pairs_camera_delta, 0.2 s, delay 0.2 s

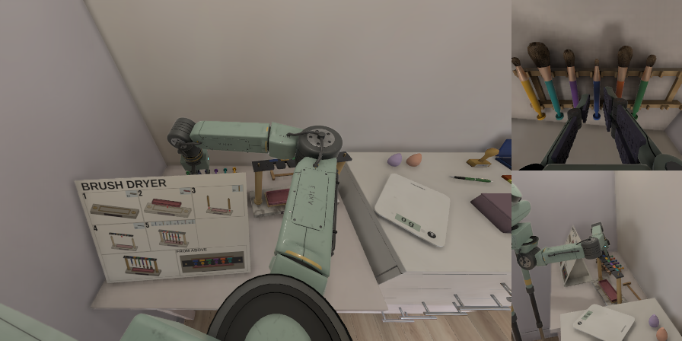R -211 27 692, -3 53 85, -99 8 -8, 22. Base. Camera 563, 0 -71 -71

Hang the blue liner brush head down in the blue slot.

position x=+0 y=+4 z=+5 rotation rx=+0.0 ry=+0.0 rz=+0.1 | base forward=+0 left=+0 turn_left=+0.0
